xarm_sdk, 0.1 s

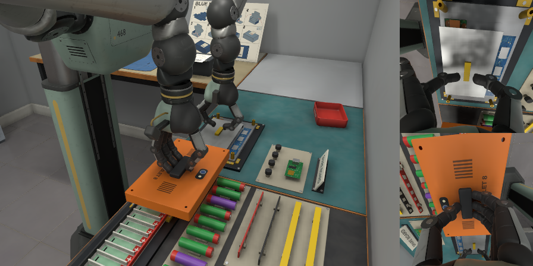R 415 -266 95, 1 1 -100, -100 0 -1, 18, tips 0 -18 145, 23 18 146, 0 18 146, -23 18 146. L 399 -5 41, -5 0 -100, 100 0 -5, 21, tips 0 20 129, 23 -102 130, 0 -18 130, -23 -99 132. Base. Camera 669 -722 467, -36 79 -50, 91 41 -1
right.set_servo_cartesian([414.6, -266.2, 94.8, -179.4, 0.5, -89.9])
right.set_gripper_position(124)
right.move_thumb(0.0, -18.5, 144.8)
right.move_index(23.0, 17.6, 146.5)
right.move_middle(0.0, 17.7, 146.4)
right.move_ring(-23.0, 17.8, 146.3)
left.set_servo_cartesian([398.9, -4.6, 41.1, -177.0, -0.2, 89.8])
left.set_gripper_position(141)
left.move_thumb(0.0, 20.5, 128.8)
left.move_index(23.0, -101.8, 130.0)
left.move_middle(0.0, -18.2, 130.4)
left.move_ring(-23.0, -99.4, 132.1)
base.move(0.0, 0.0, 0.0)

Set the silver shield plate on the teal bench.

right.set_servo_cartesian([414.4, -266.4, 95.1, -179.4, 0.4, -89.9])
right.set_gripper_position(27)
right.move_thumb(0.0, 1.6, 136.6)
right.move_index(23.0, 5.8, 142.5)
right.move_middle(0.0, 5.9, 142.4)
right.move_ring(-23.0, 7.0, 142.4)
left.set_servo_cartesian([398.2, -3.9, 32.2, -177.0, -0.1, 89.8])
left.set_gripper_position(139)
left.move_thumb(0.0, 20.2, 128.7)
left.move_index(23.0, -102.8, 129.7)
left.move_middle(0.0, -18.0, 130.6)
left.move_ring(-23.0, -102.5, 129.1)
base.move(0.1, 0.1, 0.0)
